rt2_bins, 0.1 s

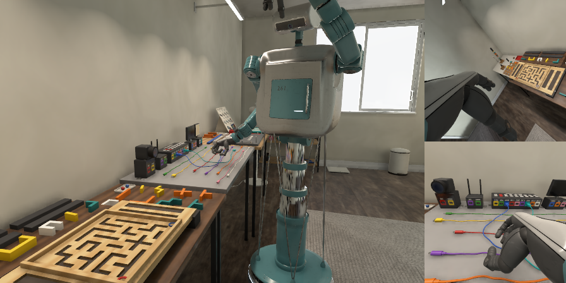R 126 -415 71, 61 -4 -79, -5 -100 0, 13, tips 17 27 107, 18 67 107, 6 43 74. L 559 99 687, 0 0 -100, -100 0 0, 96, tips 15 12 123, 21 -106 124, 4 -106 125. Base. Camera 1432 473 436, -80 -57 -18, -58 82 0

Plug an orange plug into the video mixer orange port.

0 135 137 124 129 128 143 220 128 128 128 128 128 128 128 128 128 128 128 128 128 128 128 0 128 128 128 128 128 128 128 128 128 128 128 128
